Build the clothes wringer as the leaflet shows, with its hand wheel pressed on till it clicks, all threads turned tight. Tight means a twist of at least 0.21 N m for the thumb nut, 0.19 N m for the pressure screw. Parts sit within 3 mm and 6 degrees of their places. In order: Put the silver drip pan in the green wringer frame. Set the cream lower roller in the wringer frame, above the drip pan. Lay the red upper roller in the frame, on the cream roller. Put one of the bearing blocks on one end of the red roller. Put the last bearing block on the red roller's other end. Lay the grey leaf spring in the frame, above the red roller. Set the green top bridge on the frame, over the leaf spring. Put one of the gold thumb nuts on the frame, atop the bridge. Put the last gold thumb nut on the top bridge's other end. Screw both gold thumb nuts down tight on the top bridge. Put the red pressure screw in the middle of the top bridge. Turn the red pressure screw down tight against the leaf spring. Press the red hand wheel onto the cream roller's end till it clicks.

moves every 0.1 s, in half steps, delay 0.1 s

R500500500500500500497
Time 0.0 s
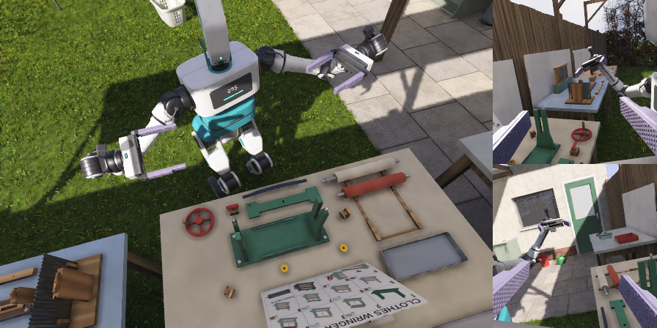C557 R434649366596507528524536410128e356703391 L553641422416507446446496584128e584691503

R512504486501504506500 L506504501507496498500
R532508463502510515492 L514510501516490496500
R550510446505516520500 L520514503522486493500
R558512438506520524500 L524518504526484494500
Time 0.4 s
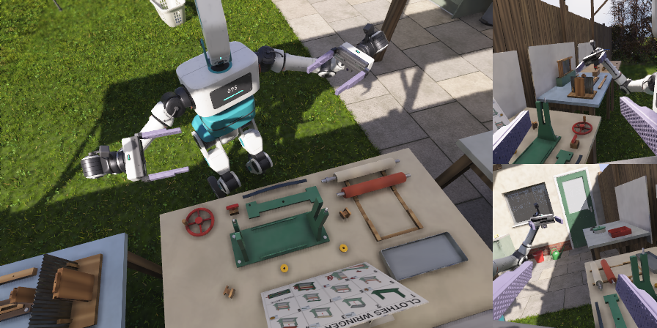C557 R439650361596514524517539409120e354699390 L555643422419513443442491581128e584690504

R557514438504520524495e482414489 L524516504526482494500
R547512444503520519500e502444482 L521514505522484493500
R542510448504520517500e529482466 L517514504520484495500
R546508446504520517495e554498449 L520514503520484495500
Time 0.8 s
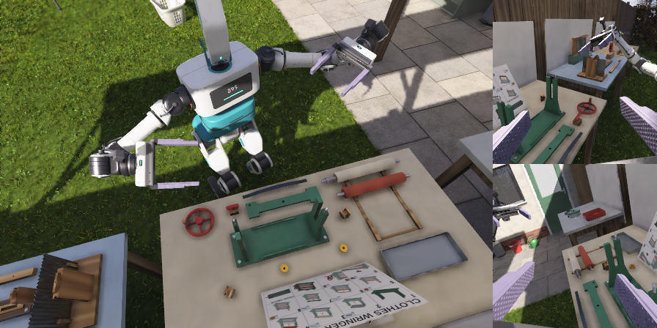C557 R450653349595529511498543410115e352683387 L560646423427528437432480570128e585684509

R557510438505522520500e568494443 L526516504524480496500
R564512431506526524496 L528518505526476494500
R565512429504528524500 L530520505526474494500
R563512427504528524495 L530518505524474494500
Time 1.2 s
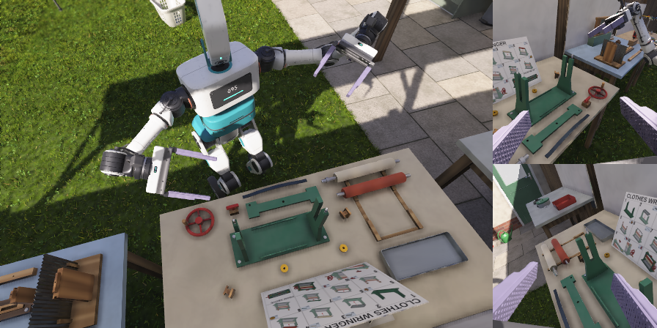C557 R463655335590544498476545414106e366682376 L565650424439542433421471554128e586679513

R563514427504530524500 L529518507524472494500
R561514427502530523495 L529518507524472494500
R559514426503530521500 L529516507524472494500
R556516423503532521496 L529516507522470495500
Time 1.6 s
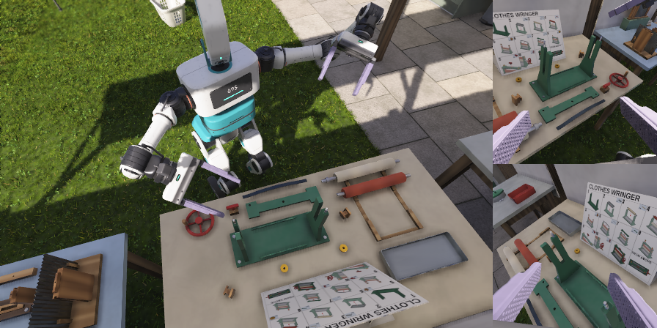C557 R476658319578560481451541423096e383674367 L572654425456557431410467530128e586675516

R549522419501532521500 L531518508520470495500
R523524432500532518500 L531518510520470495500
R474528463500532518500 L531516510518468494500
R429528495500532518500 L529516509516468492500
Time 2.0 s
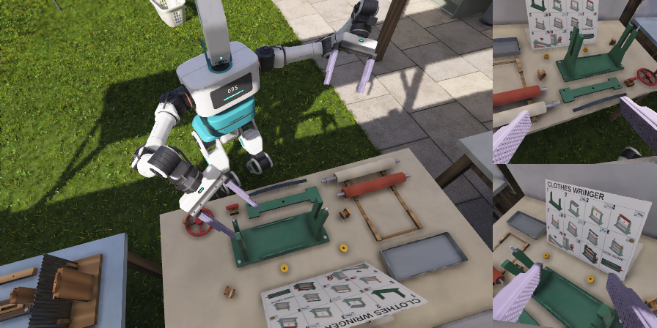C557 R483662304562571466428532438092e399665364 L578658427474569433405468503128e586671516

R409522519500532518500 L529514509516468492500
R408520531500532518497 L531514510516466494500
R410518538498532518497 L531516510514466493500
R409518542498532518500 L531516510512466493500
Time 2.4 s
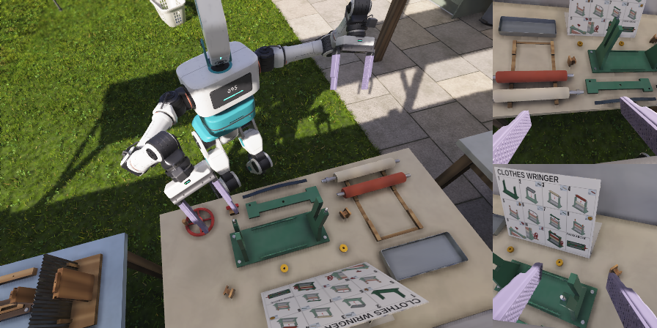C557 R462667310539578450410519460089e386666366 L586662429497579439407475472128e586668516

R409520543498532518500 L531514510512466493500
R413520544498532518500e445484522 L531514510510466492500e498484501
R414522547498532516500e444476527 L530514512509466490500e498482508
R420522548497528514500e448478528 L530514513509464490500e499490504
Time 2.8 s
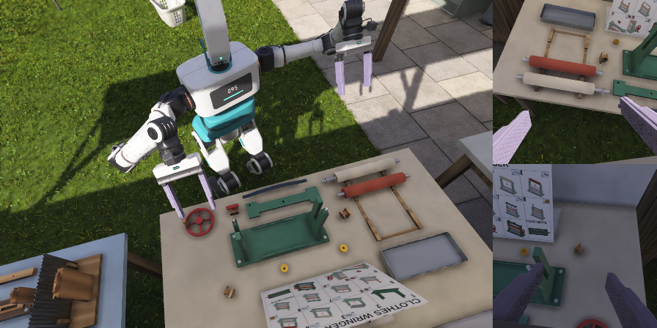C557 R443671319515579441402507483089e374664371 L593665432518583447417484447128e585665516

R432522543497522512500e457488524 L528516511507464489500e499488498
R451520531500516508500 L529518509507466489500e498486500
R475512517501508504500 L528518511505466489500e499488498
L524518510503466488500e499488498
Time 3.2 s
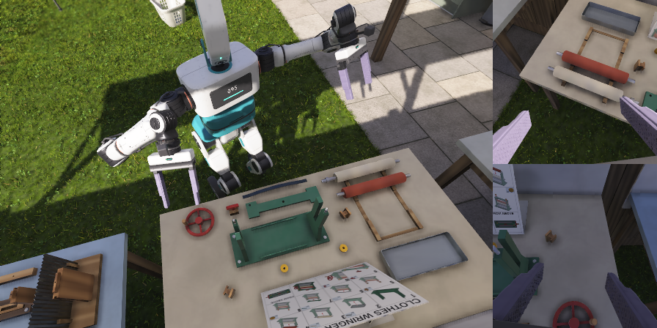C557 R432675326503578438400501495089e367663375 L599668434537583459433493426128e585663516

L518520509503466486500e499488496
L515524508501468488500e499490498
L509528504500476490500e500496502
L507524504499484494500e500500502
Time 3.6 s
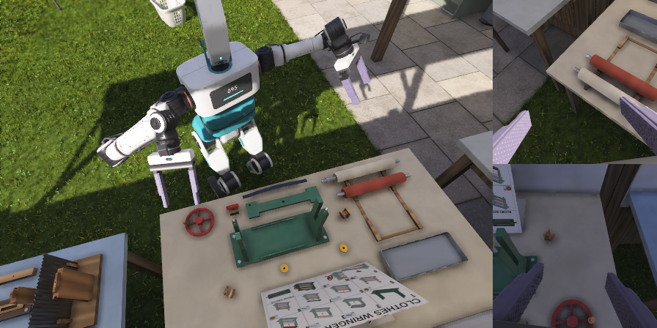C557 R432675326503579438400500496089e367663375 L602674436553579470451499413128e585661516

L501514502
hold
hold
hold
R500498500 L502498500
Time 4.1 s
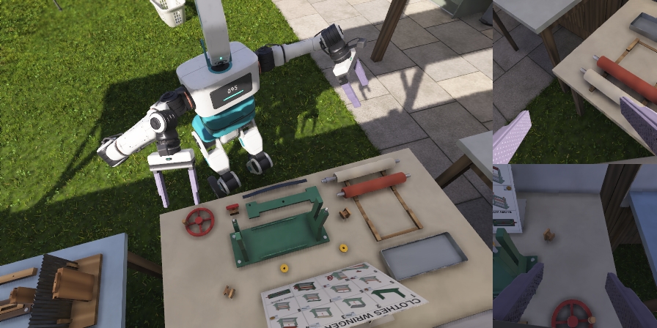C557 R432675326503579438400500495089e367663375 L602675436555579472454500411128e585661516

R500488500e500486500 L500488500e500488500
R500474500e500472500 L500474500e500472500
R500460500e500460500 L500462500e500460500
R500452500e502454499 L500452500e500454498
